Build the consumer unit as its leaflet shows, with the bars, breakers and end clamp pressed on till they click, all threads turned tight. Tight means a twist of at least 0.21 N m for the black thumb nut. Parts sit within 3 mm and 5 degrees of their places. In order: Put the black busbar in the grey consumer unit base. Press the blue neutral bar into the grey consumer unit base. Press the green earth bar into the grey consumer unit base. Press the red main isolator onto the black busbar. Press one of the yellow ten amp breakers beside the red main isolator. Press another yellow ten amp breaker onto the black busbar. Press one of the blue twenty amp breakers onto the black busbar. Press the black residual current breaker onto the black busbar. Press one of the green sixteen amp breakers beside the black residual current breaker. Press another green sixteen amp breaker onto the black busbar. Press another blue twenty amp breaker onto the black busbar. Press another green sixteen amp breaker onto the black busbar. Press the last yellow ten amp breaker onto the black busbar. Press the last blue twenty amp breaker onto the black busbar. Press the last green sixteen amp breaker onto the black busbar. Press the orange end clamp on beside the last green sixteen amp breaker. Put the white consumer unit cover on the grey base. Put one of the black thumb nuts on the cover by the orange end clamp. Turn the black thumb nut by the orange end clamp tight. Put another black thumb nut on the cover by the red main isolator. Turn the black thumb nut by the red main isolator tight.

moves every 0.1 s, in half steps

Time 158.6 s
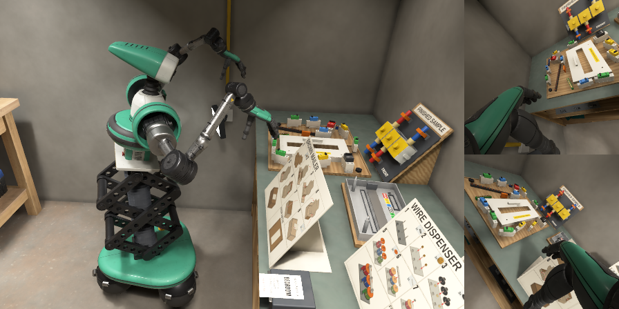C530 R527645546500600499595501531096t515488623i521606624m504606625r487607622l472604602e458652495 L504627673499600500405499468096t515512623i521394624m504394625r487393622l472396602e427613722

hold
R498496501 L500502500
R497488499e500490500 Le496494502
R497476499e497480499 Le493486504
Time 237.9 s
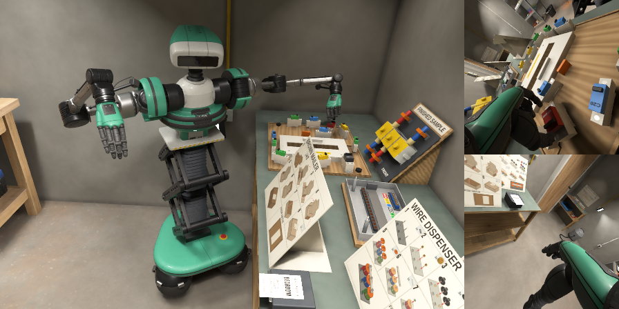C530 R413630493499600500544501410096t515488623i521606624m504606625r487607622l472604602e350632559 L640685679521597488549500587037t515489624i515417625m507456574r490460566l478461560e564642697

L501538502
L500524500
hold
hold
hold
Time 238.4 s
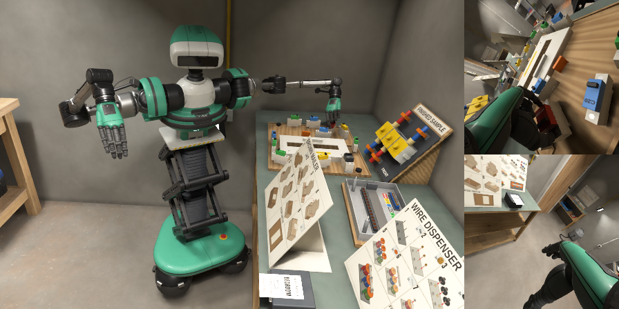C530 R413630493499600500544501410096t515488623i521606624m504606625r487607622l472604602e350632559 L640690679521597488548500587037t515489624i515417625m507456574r490460566l478461560e564644697

hold
Lt500496500i500503500
Lt500494500i500509500
Li500510500
Lt500496500i500505500
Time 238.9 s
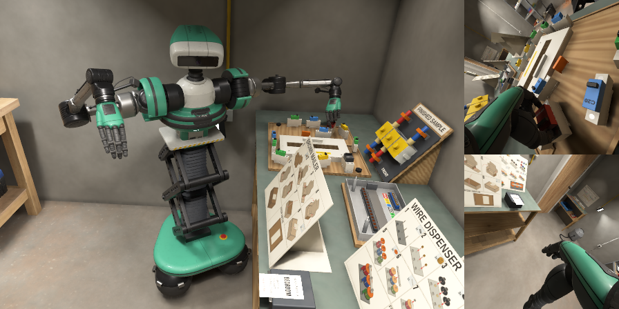C530 R413630493499600500544501410096t515488623i521606624m504606625r487607622l472604602e350632559 L640690679521597488548500588028t515484624i515424625m507456574r490460566l478461560e564644697

Lt500497500i500504500
Lt500493499i500509499
Lt502472492i503529491m500500498r500500498l501500498
Lt505454481i507544479m500500497r500500497
Lm500500497l501499497
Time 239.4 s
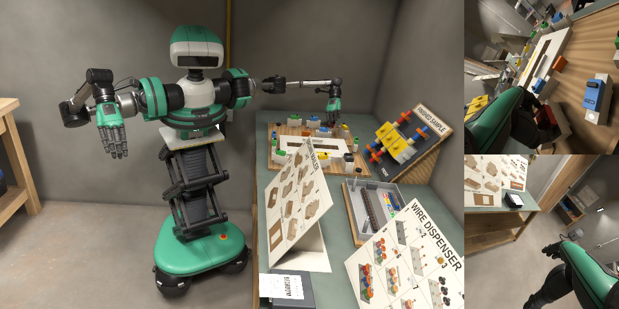C530 R413630493499600500544501410096t515488623i521606624m504606625r487607622l472604602e350632559 L640691679521597488548500588023t516480624i515428625m507456572r490460564l479461558e564644697

Lt504459485i507541483m500500497r500500497
Lt503465489i506536487m500500497r500500497l501500497
Lt501473493i504530491m500500497l500500498
L500496500t501481496i504522495m500500497r500500497l500500498
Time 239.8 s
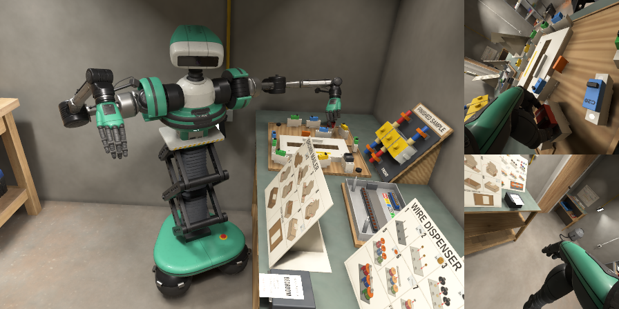C530 R413630493499600500544501410096t515488623i521606624m504606625r487607622l472604602e350632559 L640690679521597488548500588024t515481624i514427625m507456568r491460561l479460555e564644697

L500476500t500486497i503517496m500500497l500500498
L500450500t500489498i502513498m500500497r500499497l500499498
L499416498t500491499i501509499m500500497l500499498
L498392492500494500500m500499498l500499498
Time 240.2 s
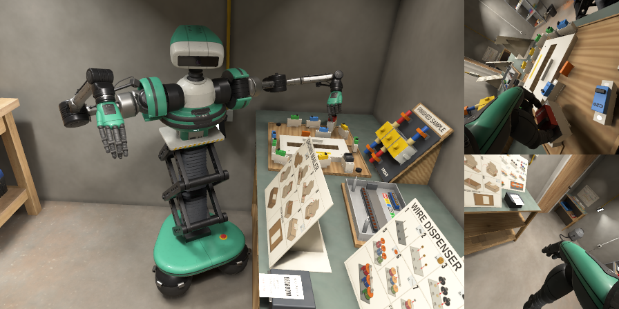C530 R413630494499600500544501410096t515488623i521606624m504606625r487607622l472604602e350632559 L640678679522597488548500588026t515483625i515427626m507456564r491459558l479459552e564641697

L501390462500474500500t500488498i502512498r499499499
L504406428501452502500m500499499r499499499l500499499
L505440399501434502500t500490498i501510498
L505472383498424501500t500489498i500511497r500499499
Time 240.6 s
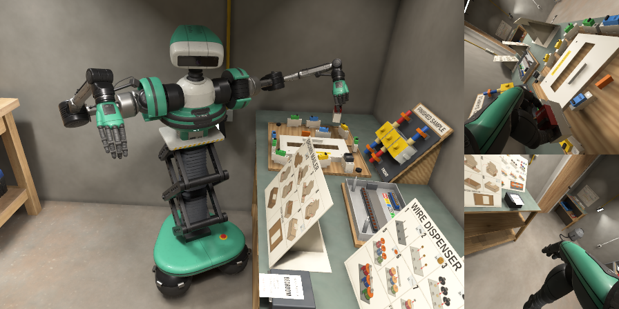C530 R413630493499600500544501410096t515488623i521606624m504606625r487607622l472604602e350632559 L641663664524597498514499599026t515482624i516427626m507455563r490458557l478458551e561640701

L508492375498418501500t501487498i501513497e475514522
L510498374498416501500t501483497i502516496e492500506
L510498374497416499500t502477495i503521494e509484495
L509502372497416499500t502475495i503523494e526470480
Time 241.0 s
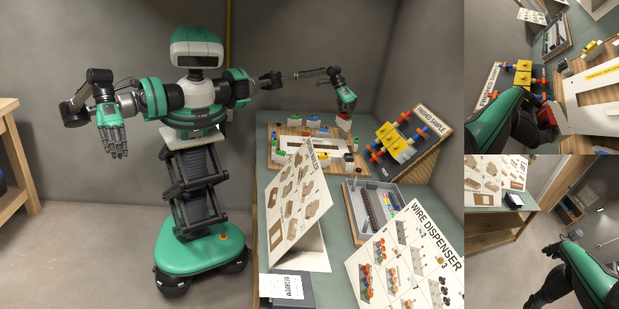C530 R413630493499600500544501410096t515488623i521606624m504606625r487607622l472604602e350632558 L643662639521597511457499590026t515482624i516428625m507455563r490457556l478458551e559639702

L511498371497418499500t502475494e551468454
L512500373500418500500e567472430
L512500375500416500500t502478495i502522494
L512500375500416500500t501480496i501521495
